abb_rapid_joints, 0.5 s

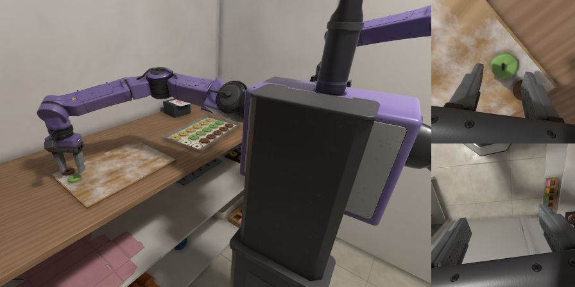R joints 144 8 69 100 116 90 -132, 355 56 267, 0 0 -100, 0 100 0, 94. L joints 143 85 -130 68 110 -96 -92, -225 711 56, 0 0 -100, -53 84 0, 53. Torso joints 691. Base. Camera -547 -98 534, 74 50 -46, 57 -82 2
T_ROB_R: MoveAbsJ [144.0,7.7,68.9,100.0,116.1,90.1,-132.1], vmax, fine, tool0;
T_ROB_R: g_MoveTo 94.0;
T_ROB_L: MoveAbsJ [142.8,85.0,-129.9,67.5,110.0,-95.5,-92.0], vmax, fine, tool0;
T_ROB_L: g_MoveTo 53.4;
Set_torso [691.1];
Set_base [0.0,0.0,0.0];

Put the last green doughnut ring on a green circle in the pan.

T_ROB_R: MoveAbsJ [144.1,7.7,68.9,100.0,116.1,90.2,-132.1], vmax, fine, tool0;
T_ROB_L: MoveAbsJ [143.4,86.7,-127.9,66.3,108.7,-91.8,-93.1], vmax, fine, tool0;
Set_base [-0.1,0.0,0.0];
